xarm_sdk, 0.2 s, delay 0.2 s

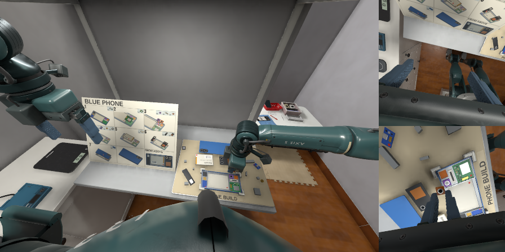R 396 -127 59, 1 1 -100, -98 18 -1, 15. L 290 324 306, 1 -1 -100, 0 -100 1, 110. Base. Camera 112 10 542, 73 9 -68, 13 -99 0
right.set_servo_cartesian([396.0, -127.0, 59.5, -179.7, 0.5, -100.4])
right.set_gripper_position(120)
left.set_servo_cartesian([289.9, 323.8, 305.7, 179.7, -0.3, 0.1])
left.set_gripper_position(850)
base.move(0.0, 0.0, 0.0)

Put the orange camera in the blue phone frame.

right.set_servo_cartesian([379.5, -146.1, 40.0, -179.8, 0.2, -90.6])
right.set_gripper_position(100)
left.set_servo_cartesian([289.8, 323.9, 305.9, 179.7, -0.3, 0.1])
